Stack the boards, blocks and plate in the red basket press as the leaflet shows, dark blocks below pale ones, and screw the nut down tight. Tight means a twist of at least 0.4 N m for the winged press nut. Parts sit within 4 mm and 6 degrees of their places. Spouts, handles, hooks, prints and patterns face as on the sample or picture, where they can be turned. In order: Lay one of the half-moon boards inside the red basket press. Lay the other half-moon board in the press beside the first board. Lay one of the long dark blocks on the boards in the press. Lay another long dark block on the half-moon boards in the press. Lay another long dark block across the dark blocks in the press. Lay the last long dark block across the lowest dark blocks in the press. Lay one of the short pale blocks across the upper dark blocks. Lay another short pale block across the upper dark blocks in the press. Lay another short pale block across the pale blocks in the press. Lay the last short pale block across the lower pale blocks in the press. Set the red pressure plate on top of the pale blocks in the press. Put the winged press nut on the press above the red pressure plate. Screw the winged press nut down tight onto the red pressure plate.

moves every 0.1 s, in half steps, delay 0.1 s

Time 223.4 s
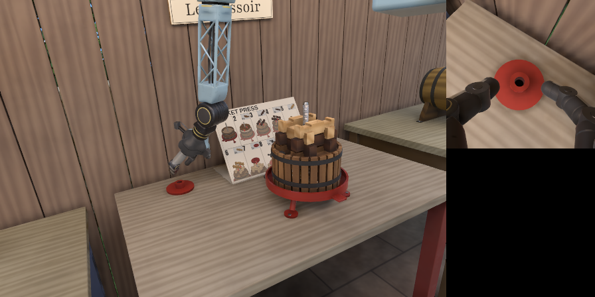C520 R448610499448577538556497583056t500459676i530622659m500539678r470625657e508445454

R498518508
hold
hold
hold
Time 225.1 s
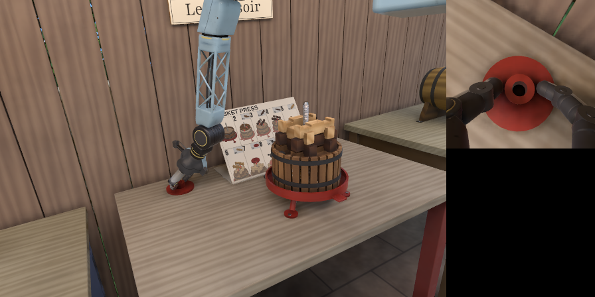C520 R444625502448577538557497582038t500467676i530625657m500529678r470625657e507462454

Rt500523492i500493506m500467486r500493506
Rt500524492i500491508m500467486r500492506
Rt500518495i500492506m500475491r500492506
Rt500513496i500493505m500482494r500492506
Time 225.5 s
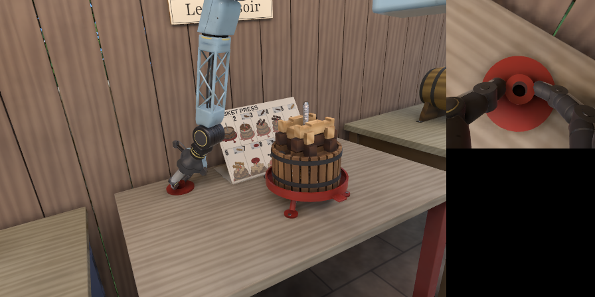C520 R444625502448577538557497582032t500470675i530614666m500526677r470617663e508462454

Rt500512497r500492505
R500498500i500496502m500482495r500492505
R503490499i500498501r500492505
R504476497i500498501r500492505
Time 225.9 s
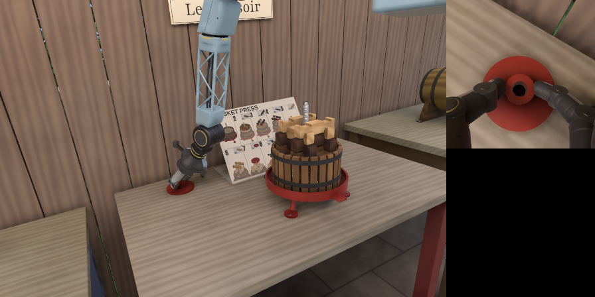C520 R444625502449577538557497582033t500470675i530607671m500526677r470607670e507461454

R513452491500502500500i500495503m500481493r500492505
R524432483500506500500t500514495m500479492r500493503
R539414475500512500500t500515495m500477491r500496502e481404480
R550408467500520500500t500517495i500498501m500476491r500497501
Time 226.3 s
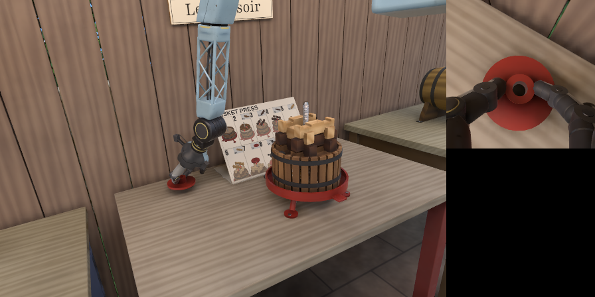C520 R448615499450577540559497581033t500470675i530603673m500526678r470597675e506447452

R556406463502530501500t500518494m500473489r500498501
R560410460501536498500t500519493i500498501m500471488
R562414461501538498500m500472489
R562416464501540498500t500518494m500473489r500499500e473416438
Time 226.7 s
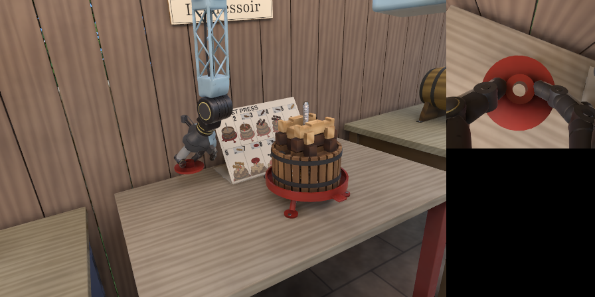C520 R460596492460577550575497566032t500470675i530601674m500526678r470595676e500426442

R567418464501540498500e479420438
R568418467501540498500e485420439
R571420468501540498500e491426442
R571420468501540498500e495426442
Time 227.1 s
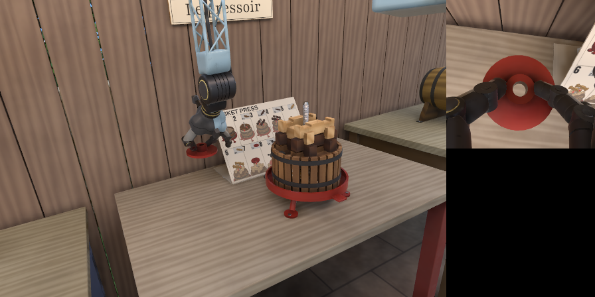C520 R475579484475577559591497542032t500470675i530600674m500526678r470594676e498409431

R575422470501540498500e498430441
R577424471501540498500e503430444
R578426474501540498500e510432449
R579428475500540500500e513434451
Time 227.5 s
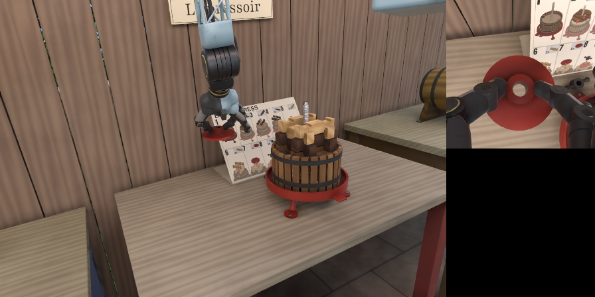C520 R491563478493577564599497514032t500470675i530600674m500526678r470594676e500393421

R582430478500540500500
R586432480501540498500
R586434480501540498500
R589438482501540498500
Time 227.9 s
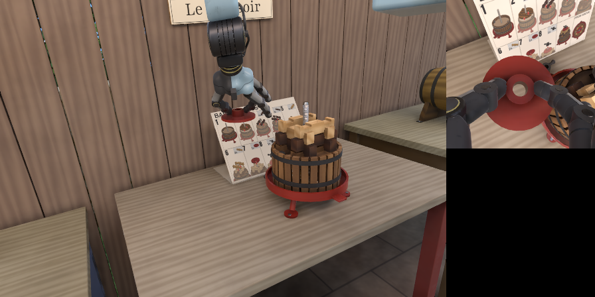C520 R512547473513577563598497482032t500470675i530600674m500526678r470594676e505380413

R593444483501540498500
R597452483501540498500
R599460484499538497500
R603470486499534497500
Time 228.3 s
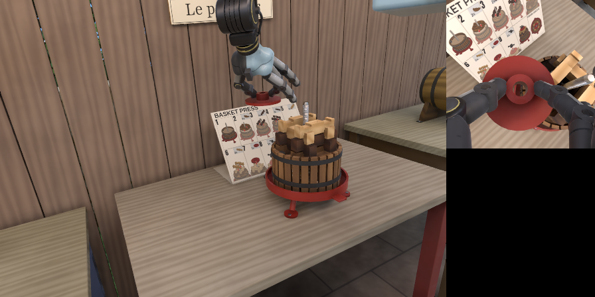C520 R530538470528577558591497459032t500470675i530600674m500526678r470594676e512370411

R604482489501526498500
R598494491501520498500
R577506493500512500500
R554516495
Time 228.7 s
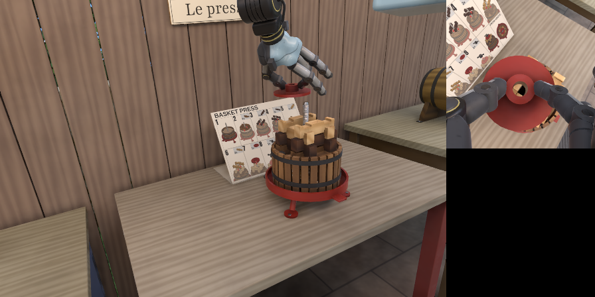C520 R551536468538577552582497443032t500470675i530600674m500526678r470594676e517369416

R531518495
R514514498
R505506498
hold
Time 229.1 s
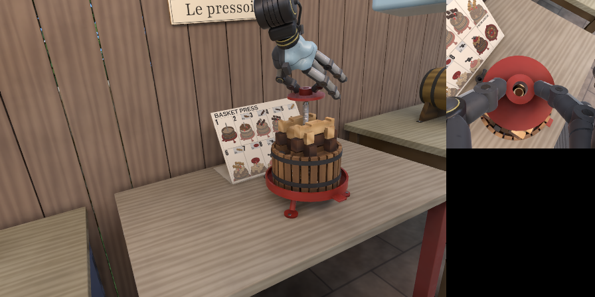C520 R557539467539577551582497443032t500470675i530600674m500526678r470594676e516372420

hold
hold
R500506500498500499500
R500514500
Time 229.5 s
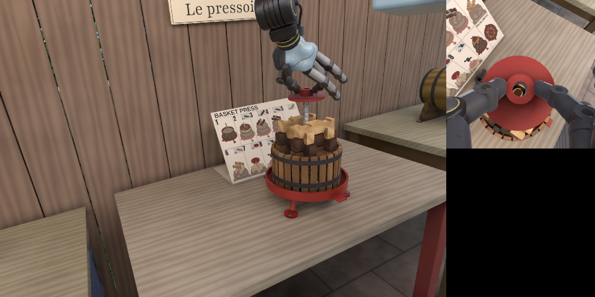C520 R557540467539577551582497443032t500470675i530600674m500526678r470594676e516373421

R500520500498500499500
R497522501
R498524499
R501526498
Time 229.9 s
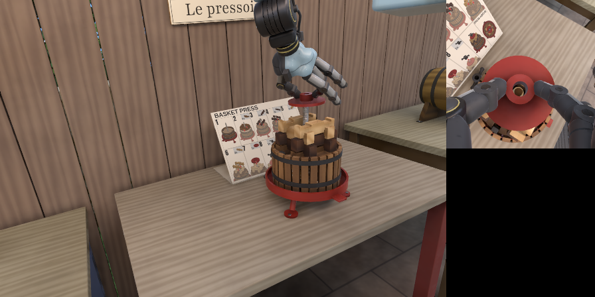C520 R557545467539577550582496443032t500470675i530600674m500526678r470594676e513378424

R500528500
R500528500
R500526500
R500526500
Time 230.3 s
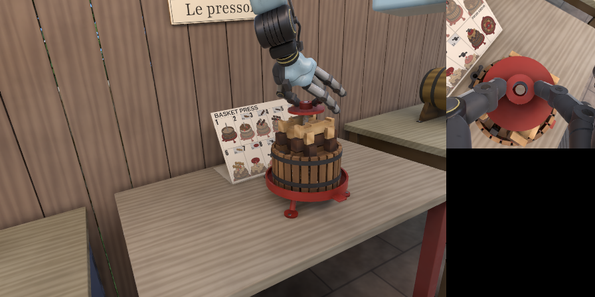C520 R557551467539577550582496443032t500470675i530600674m500526678r470594676e510385428

R500524500
R500522500t500513496i500499500m500480493
R500512500t500504499m500493498
Rt500499500i500501500m500500501
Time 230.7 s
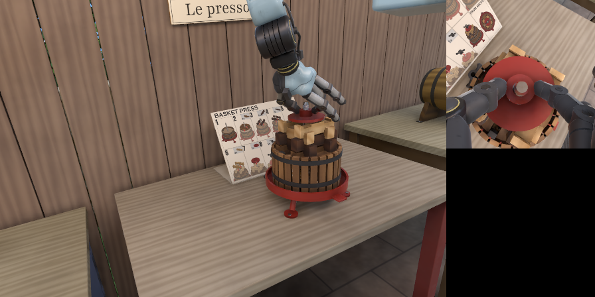C520 R557557467539577550582496443033t500470675i530599675m500526678r470594676e509390431

Rm500501500
Rt500499500
Ri500499500m500500499
Rt500498500m500501500
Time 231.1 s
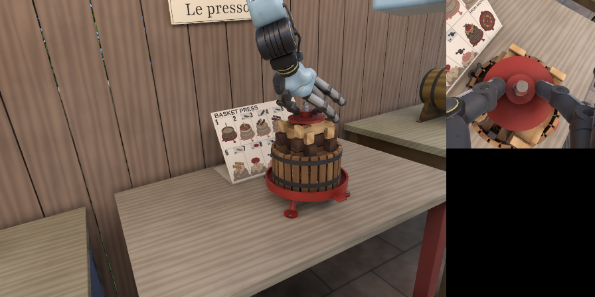C520 R557557467539577550582496443037t500468676i530601674m500529678r470594676e509390431

Rm500501500
Rt500498500
R500498500t500495500i500506497m500505500r500507497
R500494500t500493500i500515491m500506500r500516491
Rt500496500i500515490r500517491
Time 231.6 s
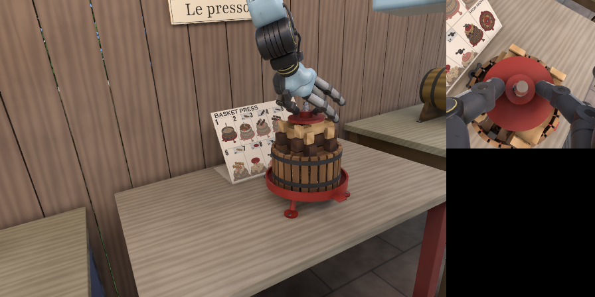C520 R557556467539577550582496443044t500465676i530604673m500532678r470598675e509389430

Rt500499500i500512492r500516490
Ri500510492r500514490
Ri500509493r500511491
R500498500
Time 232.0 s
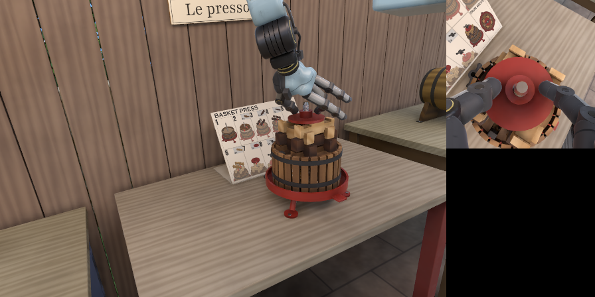C520 R557556467539577550582496443050t500462676i530621660m500535678r470620661e509389430

R500486500i500503497r500504497
R499474506499498502500t500498500m500502500r500502498
R507466535494494504500t500495500i500503497m500506500
R518466563490488506500t500491500m500509500e564448520
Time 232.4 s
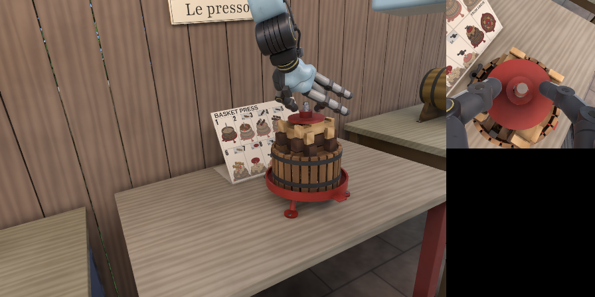C520 R557551470537578550583496445053t500461676i530621660m500537678r470624657e513383430

R521482575484482510500t500489500m500511500e572460535
R519500570481478511500t500488500m500511500
R516510566481478511500t500488500m500511500e585482562
R511524568479476512500t500488500m500511500e578498563
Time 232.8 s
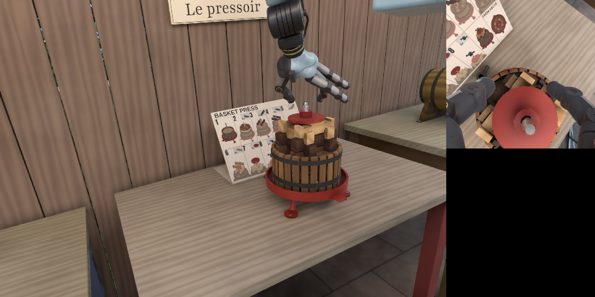C520 R561550484527585545590495456076t500450676i530622659m500549678r470624657e529377440

R504540573476470513500m500508500e575514570
R494554571471468513500e581528580
R478570563468464511500
R461584552464462509500
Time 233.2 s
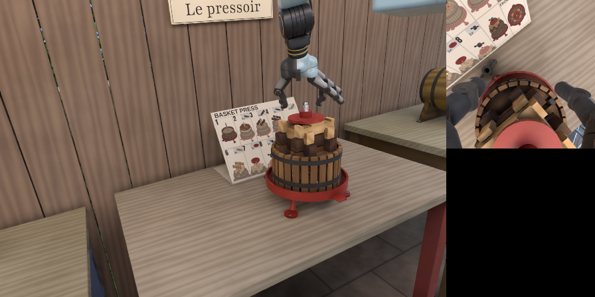C520 R560559498512594532597496477094t500440676i530622659m500558678r470624657e544383455

R447590540463462506500
R438592530464462505500
R438594523465462503500
R442596518468466502500
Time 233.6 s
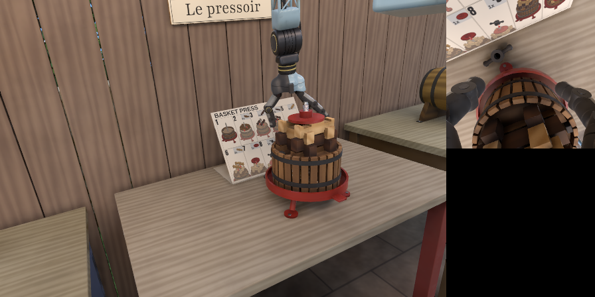C520 R547581507503600505599496511095t500440676i530622659m500558678r470624657e550402469

R448598515478476500500e493608541
R454598508488488501500
R464594505496496500500
R477580502
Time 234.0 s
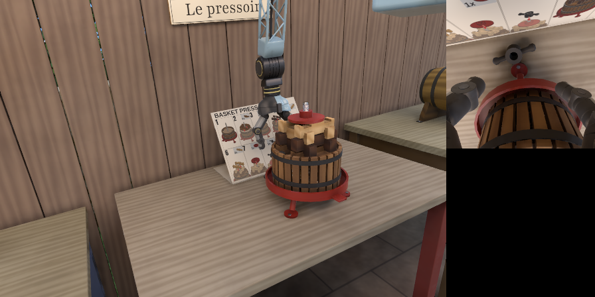C520 R539600509504600493597498523095t500440676i530622659m500558678r470624657e546425476

R489556499
R496532498
hold
R500502500
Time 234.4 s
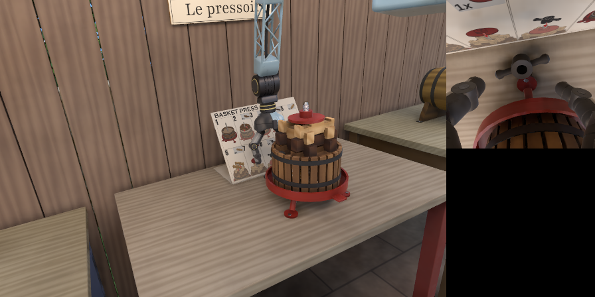C520 R537611509504600493597498523095t500440676i530622659m500558678r470624657e544432477

R500500500502500501500
hold
R500498500
hold
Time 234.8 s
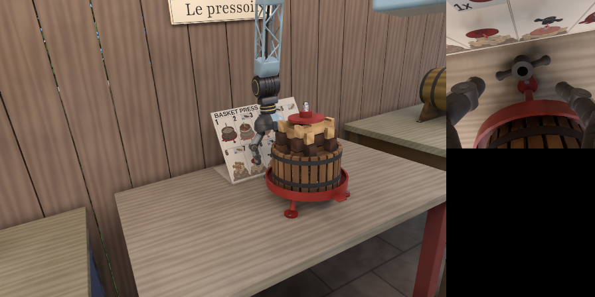C520 R536611509504600494597498523095t500440676i530622659m500558678r470624657e544432477

hold
R504510502
R505522503497498501500
R505532503
R504536502
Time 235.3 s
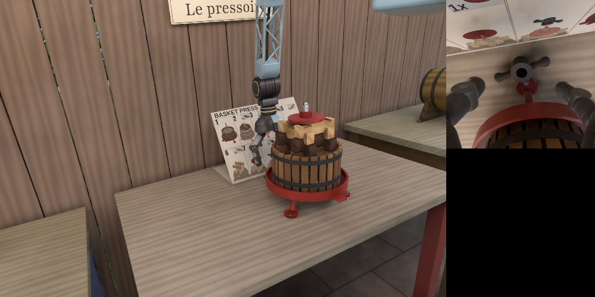C520 R537614509503600493597498523095t500440676i530622659m500558678r470624657e546436478

R502534501
R501532498
R500526500
R501522498t500502500i500502498m500499500
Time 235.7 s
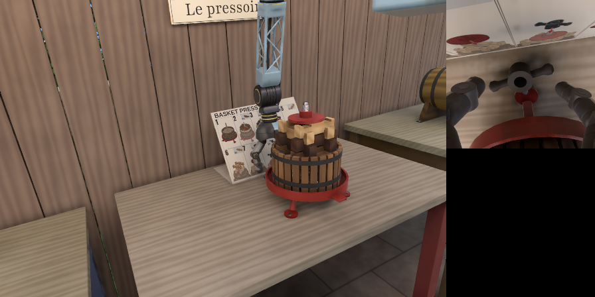C520 R537621509503600492597499523095t500440676i530622659m500558678r470624657e546443479

R501516498m500498500
R500510500t500511500i500500499m500485499r500497503
R500506500t500502500i500503497m500498500r500501500
Rt500506500i500503497m500491500r500499501
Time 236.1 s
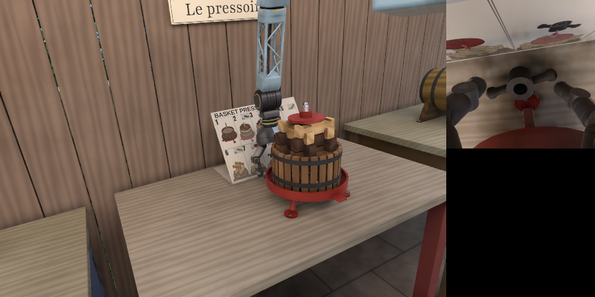C520 R538624509503600493597498523082t500445676i530620661m500550678r470623658e546446479

Rt500497500i500505496m500505500r500501499
Rt500502500i500505495m500497500
Rt500505500m500495500
Rt500509500m500490500
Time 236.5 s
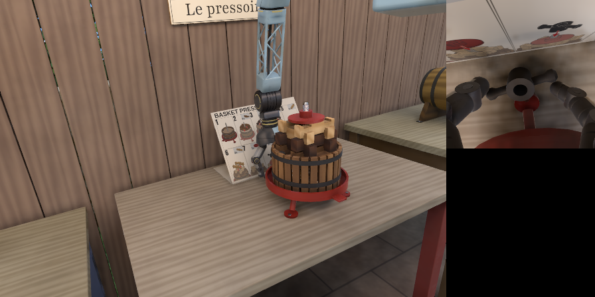C520 R538624509503600493597498523078t500447676i530620661m500548678r470624657e546446479

Rt500511500m500489500
Rt500512500m500488500
Rt500512500m500488500
Rt500512500m500488500
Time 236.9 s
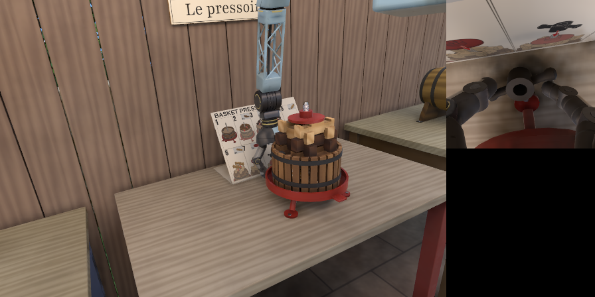C520 R538624509503600493597498523049t500461676i530619662m500534678r470625657e546446479

Rt500512500m500489500
Rt500510500m500494500
Rt500505500m500496500
Rt500503499m500494498
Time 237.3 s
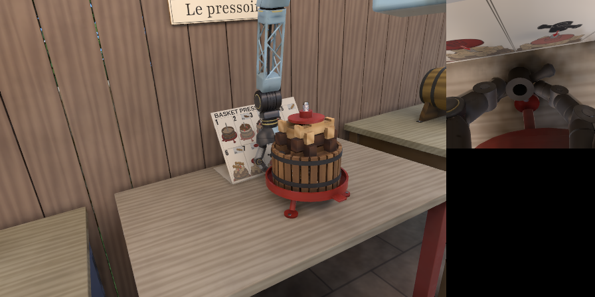C520 R538624509503600493597499523035t500469676i530619662m500528679r470625657e546446479

Rt500513496i500502498m500477492r500495504
Rt500522491i500498501m500464484r500493506
Rt500523491i500495504m500465484r500492506
Rt500522492i500495504m500468486r500492506
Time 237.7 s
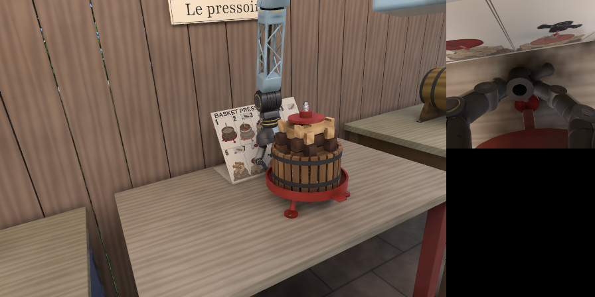C520 R538624509503600493597499523031t500471675i530614666m500525678r470618662e546446479

Rt500520493i500496502m500469487r500492506
Ri500497502m500470488r500492505
Rt500519494i500497502m500471488r500492505
Ri500494504r500492505
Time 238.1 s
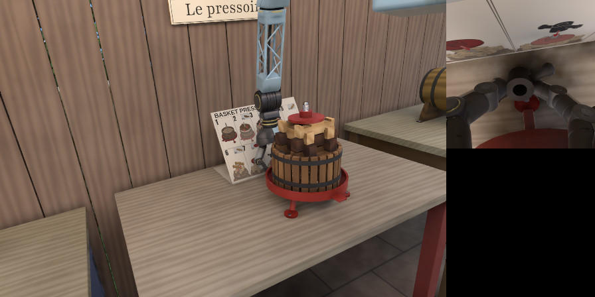C520 R538624509503600493597498523031t500471675i530609669m500525678r470608669e546446479

Rt500518494i500496502m500472489r500492505
Rr500492504
Ri500498501m500473489r500492504
Ri500496502r500494503
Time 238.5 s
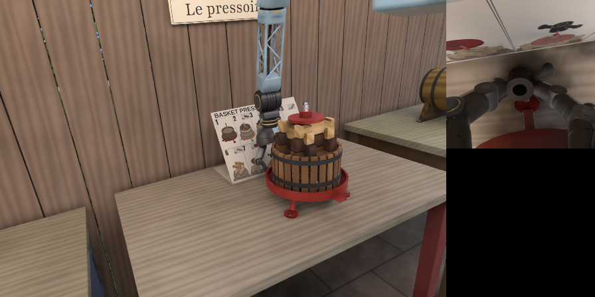C520 R538624509503600493597498523031t500471675i530604672m500525678r470598675e546446479

R500496500
R500488500
R499478502i500496502
R498464504
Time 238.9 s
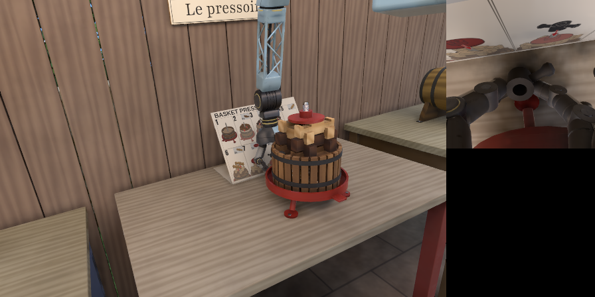C520 R538622509503600493597498523031t500471675i530599675m500525678r470595676e546444479

R499446506
R501422507e507430495
R504406504e512412490
R508398502e512406486
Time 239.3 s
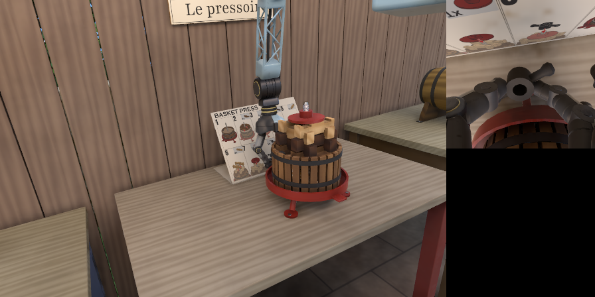C520 R538607511503600493597499523031t500471675i530598675m500525678r470595676e547429478

R513396497500498500500i500498500e515406483
R519394494500496500500e520404478
R526396488i500498501e523406476
R531400482498498499500e528408474
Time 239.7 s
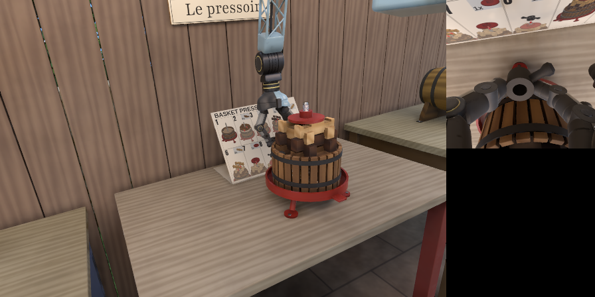C520 R542585509503600494597498525031t500471675i530596676m500525678r470595676e551408473

R533402474498498499500
R534406468498498499500
R532408462498496499500
R527408455
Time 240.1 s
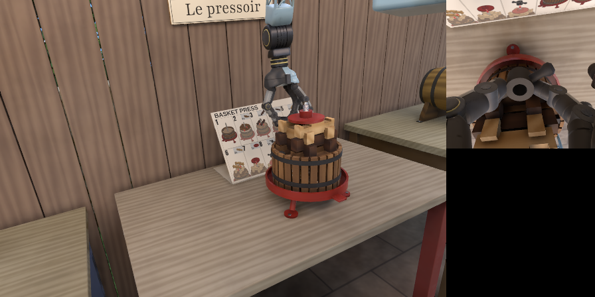C520 R549565502504600494596498527031t500471675i530595677m500525678r470595676e557389465

R523410449498498499500
R518414442498498499500
R515418434
R513424428498498499500e522426437
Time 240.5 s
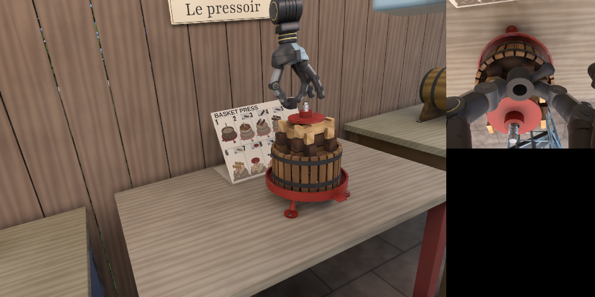C520 R553547490504600494596498528031t500471675i530595677m500525678r470595676e560370452

R516434423e523434440
R518448422e518446446
R518468427e511462459
R517494444e507484481
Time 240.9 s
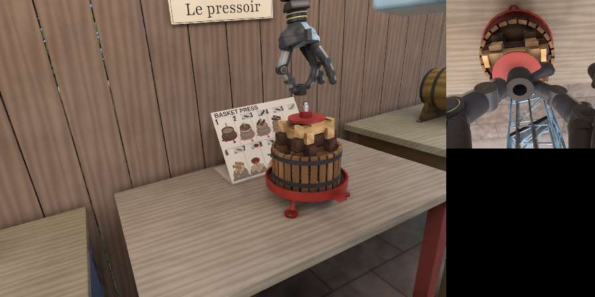C520 R558535472504600494596498529031t500471675i530595677m500525678r470595676e565358441

R513512464e502502501
R506516483e497512510
R501512494e497510510
R498506499e496506507
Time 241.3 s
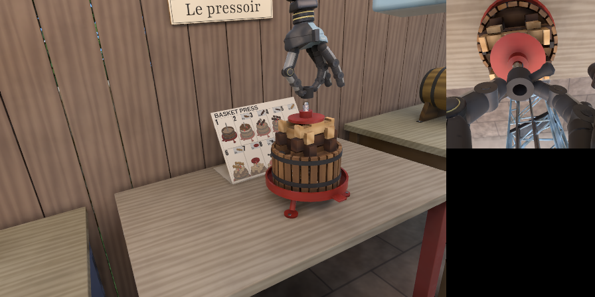C520 R559539469504600493596498529031t500471675i530595677m500525678r470595676e564359442

Re498502504
hold
hold
R498504499
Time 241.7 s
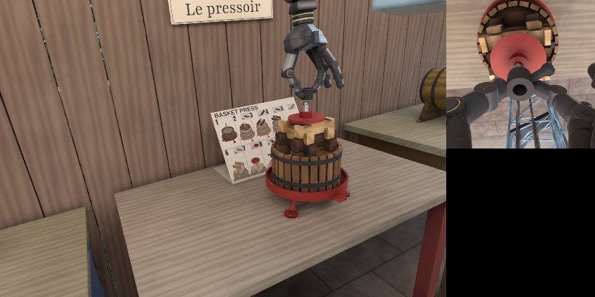C520 R559539469504600493596498529031t500471675i530595677m500525678r470595676e564359442

R496510498
R496514500
R497512501
R500512500
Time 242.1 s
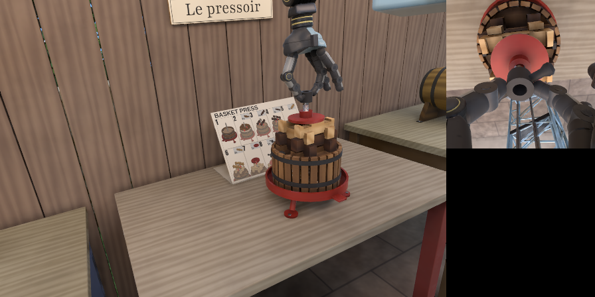C520 R558542469504600493596498529031t500471675i530595677m500525678r470595676e563361444

R501510498500502500500
R501504498500516500500
R500500500500530500500
R500500500500538500500
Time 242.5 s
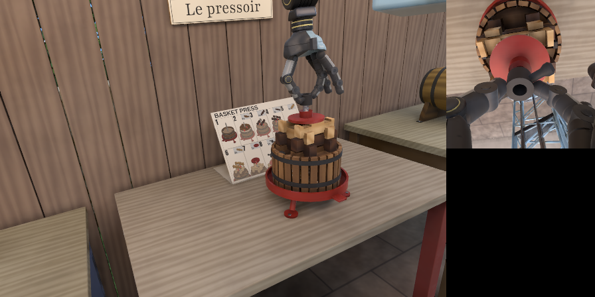C520 R558543469503600492599498515031t500471675i530595677m500525678r470595676e562363446

R500500500500540500500
R500500500500540500500
R500500500500536500500
R500500500500522500500
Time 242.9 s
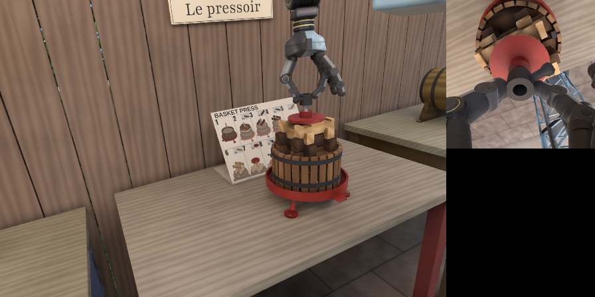C520 R558543469501600492599498487031t500471675i530595677m500525678r470595676e563363446

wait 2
R500500500t500516495m500479492r500499500
Rt500506501i500499500m500485497
Rt500482507i500498501m500508504r500498501
Rt500453505i500497501m500542505r500497501
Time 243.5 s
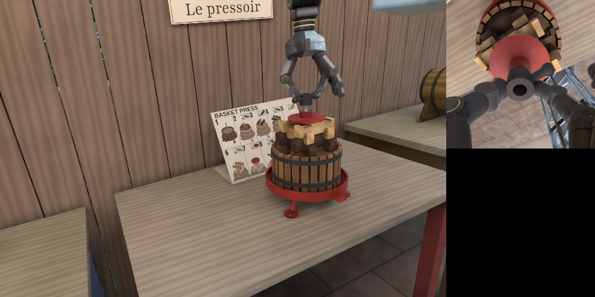C520 R558543469501600492599498486035t500468678i530594677m500526679r470594676e563362446

Rt500445500i500497501m500554502r500497501
R500502500t500454494m500550496r500498501
Rm500529494r500499501
Rm500514496
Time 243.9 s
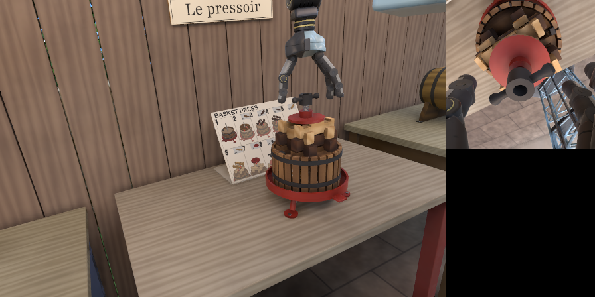C520 R558544469501600492599498486142t500416679i530591678m500581681r470591677e563363446

Rm500506498
R500498500499502497500t500497499
R504494500501508489500
R509490500501514480500e435502470
